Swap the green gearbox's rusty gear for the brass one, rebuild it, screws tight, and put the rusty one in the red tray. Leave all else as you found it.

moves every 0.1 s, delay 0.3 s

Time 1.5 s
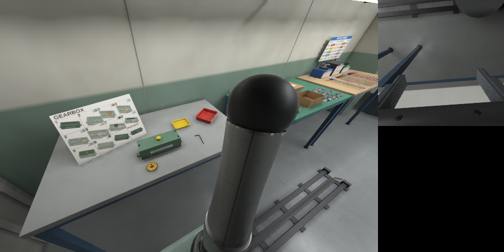C538 R569632366500600500411500455110e532530296

hold
R494499503
R484498509500501500500
R472497516500502500500
R462496521500503500500
R455495524500503500500
R452495526500503500500
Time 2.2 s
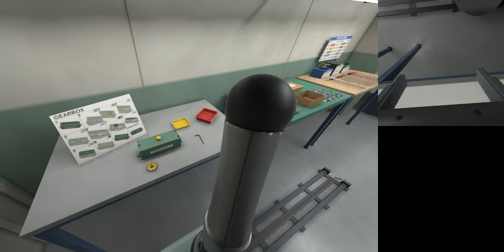C538 R564631369500600500410500456110e531530297

R452495526500503500500
R452495526500503500500
R452495526500504501500
R452495526500504501500
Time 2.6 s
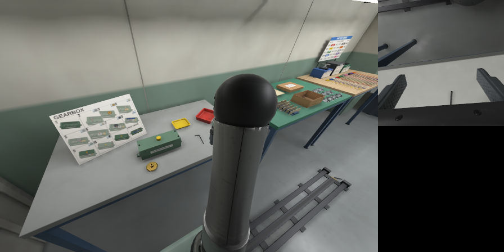C538 R545629380500600500408500461110e527531300

R452494526500503500500
R452494526500503500500
R454495526501503500500
R456496525501503500500
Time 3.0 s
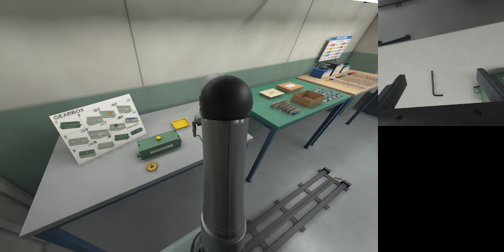C538 R523627391500600499406500466110e521533307

R466501518500503500500
R479509511500502501500
R491509506
R497504502
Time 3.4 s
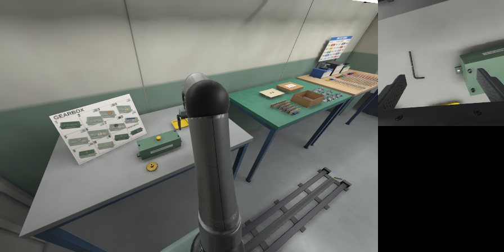C538 R503625402501600500405500470110e514538316

hold
hold
R500501500500504500460
R496504500500522500460
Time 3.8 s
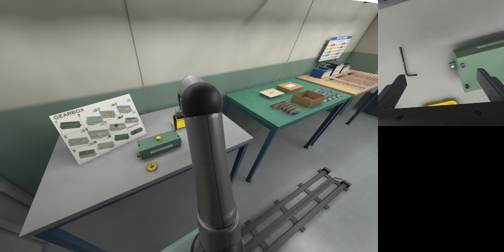C538 R499628404500600500404500472110e511541319

R492507500500541500460
R490508500500551500460
R490508500500555500469
R490508500500557500500
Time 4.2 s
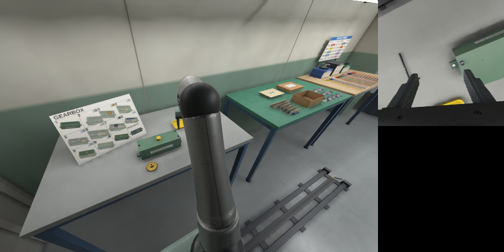C538 R498629404500600500400500495056e510541319

R489509500500557500500
R489509499500557500500
R490509500500557500500
R490509500500557500500
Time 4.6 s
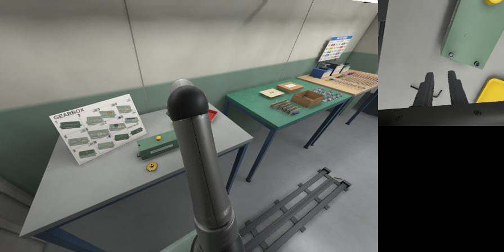C538 R494632404500600500430500571022e503543319

R491509500500557500500
R493509499500557500500
R495510500500556500500
R497509500500551500500
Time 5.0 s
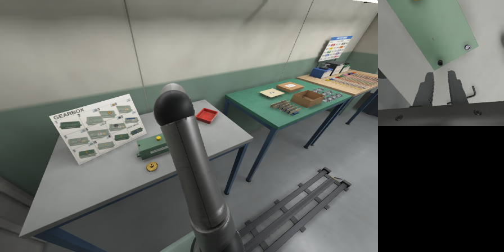C538 R489637404500600500510500600022e495546320

R499508500500544500500
R500505500500526500500
hold
R500500500500501500500
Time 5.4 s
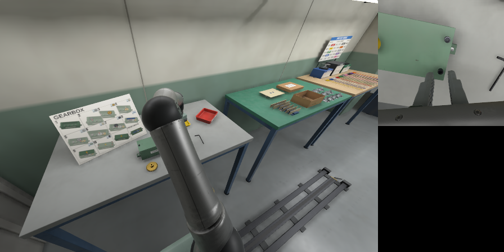C538 R487640404500600500579500562022e487550319

hold
R500500500
hold
R500502499
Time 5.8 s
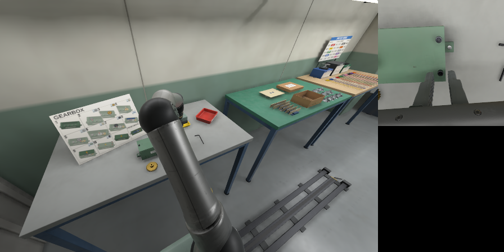C538 R487641404500600500587500549022e485551320

R499504500
R499505500
R499505500
R500505500
R500505500
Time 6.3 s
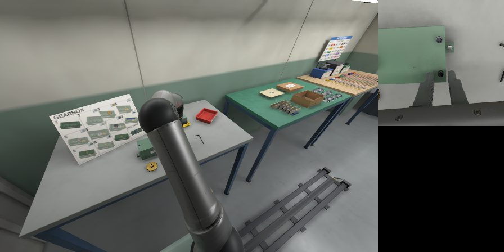C538 R487642404500600500587500549022e485551320

R500505500
R500505500
R500505500
R500505500
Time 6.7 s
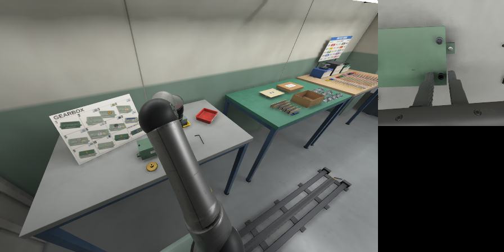C538 R487645404500600500587500549022e485552320

R500500500
hold
hold
hold
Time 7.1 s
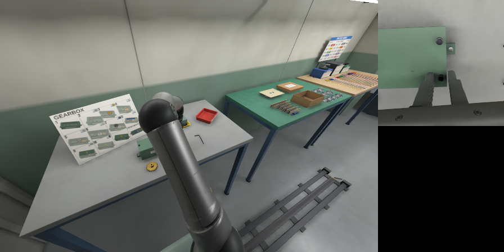C538 R487646404499600500587501549021e484552321

hold
hold
R500499500
R500498500500500500479
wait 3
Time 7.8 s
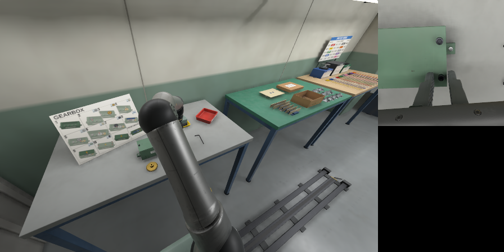C538 R487645404500600500587500549022e484552321

R500500500500496500500
R500500500500475500500
R500500500500453500500
R500500500500444500500
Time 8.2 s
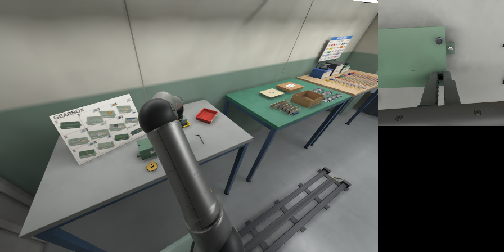C538 R487645404500600500587500550008e485552321

R500500500500442500500
R500500500500441500500
R500500500500442500500
R500500499500442500500
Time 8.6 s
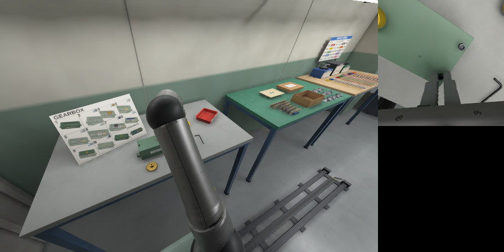C538 R487645404500600500535500594008e489550321

R500500499499442500500
R500500499499441500500
R500500499499442500500
R500500499499442500500
